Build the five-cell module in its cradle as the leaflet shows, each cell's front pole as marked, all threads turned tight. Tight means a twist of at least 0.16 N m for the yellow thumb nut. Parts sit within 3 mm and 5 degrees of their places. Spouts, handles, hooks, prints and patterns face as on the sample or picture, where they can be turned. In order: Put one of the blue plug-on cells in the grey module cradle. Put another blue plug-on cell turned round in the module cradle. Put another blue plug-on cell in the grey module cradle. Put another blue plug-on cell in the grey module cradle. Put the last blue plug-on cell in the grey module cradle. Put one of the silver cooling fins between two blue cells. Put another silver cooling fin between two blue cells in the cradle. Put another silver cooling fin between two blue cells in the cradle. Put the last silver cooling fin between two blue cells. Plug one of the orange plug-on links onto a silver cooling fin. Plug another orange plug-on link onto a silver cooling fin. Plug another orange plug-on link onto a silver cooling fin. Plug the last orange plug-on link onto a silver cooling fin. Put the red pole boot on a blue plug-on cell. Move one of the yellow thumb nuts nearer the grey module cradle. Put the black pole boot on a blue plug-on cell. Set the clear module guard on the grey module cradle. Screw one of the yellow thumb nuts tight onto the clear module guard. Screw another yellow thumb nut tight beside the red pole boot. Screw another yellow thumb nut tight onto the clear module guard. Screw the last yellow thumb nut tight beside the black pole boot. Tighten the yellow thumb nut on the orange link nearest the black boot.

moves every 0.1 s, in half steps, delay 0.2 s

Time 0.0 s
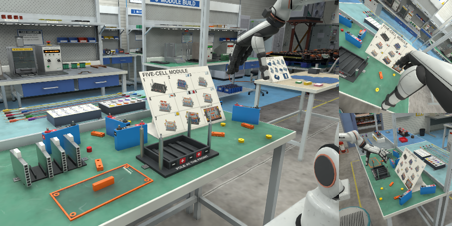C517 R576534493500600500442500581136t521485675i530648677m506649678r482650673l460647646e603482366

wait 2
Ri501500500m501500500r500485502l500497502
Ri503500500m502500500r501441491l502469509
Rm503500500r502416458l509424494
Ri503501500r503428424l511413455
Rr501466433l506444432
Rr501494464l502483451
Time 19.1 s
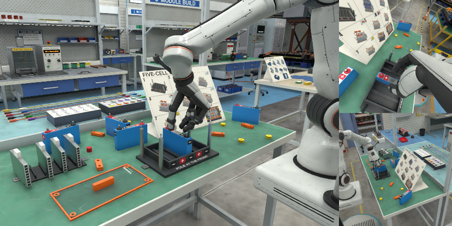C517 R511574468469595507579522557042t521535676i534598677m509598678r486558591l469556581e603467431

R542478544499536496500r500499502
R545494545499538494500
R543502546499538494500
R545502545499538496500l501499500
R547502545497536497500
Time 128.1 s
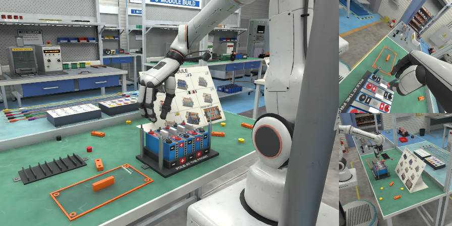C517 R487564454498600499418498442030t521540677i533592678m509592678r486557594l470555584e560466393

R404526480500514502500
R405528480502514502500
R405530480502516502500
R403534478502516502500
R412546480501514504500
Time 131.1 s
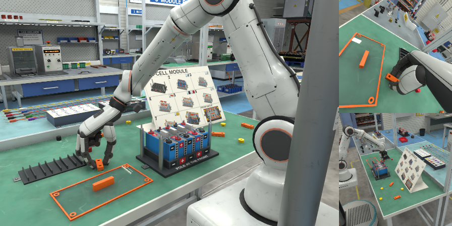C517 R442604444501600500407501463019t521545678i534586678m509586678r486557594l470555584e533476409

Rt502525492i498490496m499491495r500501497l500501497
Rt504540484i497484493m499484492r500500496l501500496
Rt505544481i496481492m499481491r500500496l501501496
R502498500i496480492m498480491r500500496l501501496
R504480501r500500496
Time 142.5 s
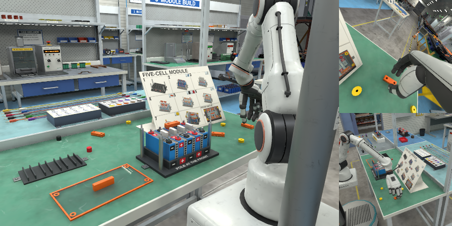C517 R600598544500600499576500565039t522536676i534597678m509597678r486558594l470555584e571480431

R500514498t500504500i500496500m500495500
R500510498
Rt500503500i500496500m500495500
Rt500503500i500496500m500495500
Ri500496500m500495500
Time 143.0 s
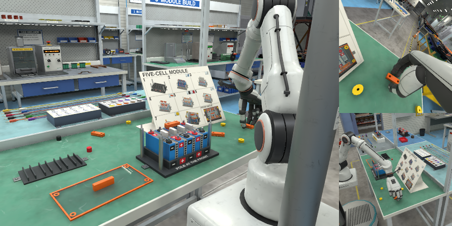C517 R600604544500600499576500565032t522539676i534593678m509592678r486558594l470555584e571482433

Rt500503500i500496500m500495500
Rt500503500i500496500m500495500
Rt499503500i500496500m500495500
Rt499504500i500496500m500495500
Rt500504500i500496500m500495499
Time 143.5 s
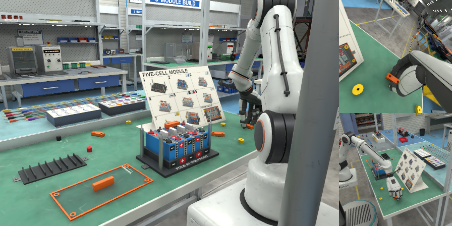C517 R600604544500600499576500565022t522543676i534587678m509585678r486558594l470555584e571482433

Rt500499500i500498500m500500499
Rt501514496i499494498m500493497r500500498l500500499
R499498496t503530490i497487495m499486493r500500496l501500496
R496482493500502500500t505541483i496482492m499480490r500500496l501501496
R489464486500508500500r500500496l501501496
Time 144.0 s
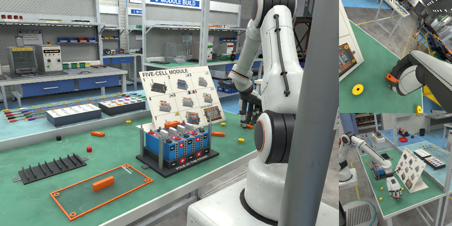C517 R600604544500600499576500565017t521544676i534584678m509582678r486558594l470555584e571482433

R470456468502520500500t504539484i497481493m499480490r500500496l501501496
R452460449502530500500r500500496
R444462439500534500500m498479490r500501496l500501497
R443462437498536500500i497480492r500501496l500501497
R443464435498536500500
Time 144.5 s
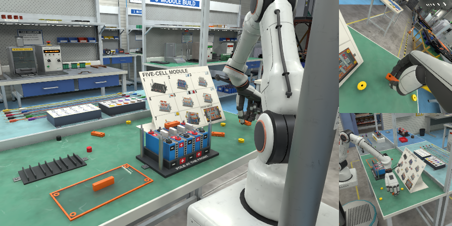C517 R594597538500600501585500553014t522547676i533583678m509581678r486557587l470557578e567478427

R441464435498536500500r500501496l500501497
R443464437496536501500
R443462437496536501500
R443464437496536501500r499502498l500501499
R443464437496536501500
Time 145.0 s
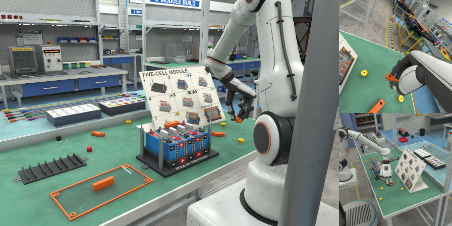C517 R578587520501600502598499522014t522547676i533583678m508581678r486559581l469558573e561473417

R443464437496536501500
R443464437498536500500
R441464437498536500500
R441464437496536501500
R443464437497536503500
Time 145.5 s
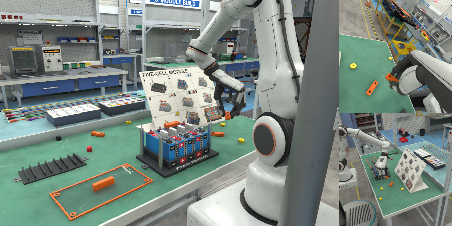C517 R563577503502600501599498487014t522547676i533583678m508581678r486560580l469559572e557471411

R443464437497536503500
R443464437496538501500
R443464437496538501500
R443464437498536502500t503539484r500501499
R443466437498536502500
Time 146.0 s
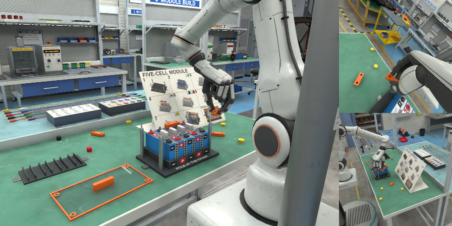C517 R547567485502600500589498455014t522547676i533583678m508581678r486560580l469559572e555469407

R446480438496536501500
R446498440496536501500
R459532454497528503500
R475560469498518502500
R491558486
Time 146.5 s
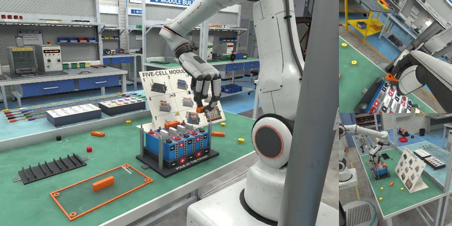C517 R532561469503600499569498428014t521547676i533583678m508581678r486561579l469559572e554469404

R497538497
R500518500498500502500
hold
hold
hold
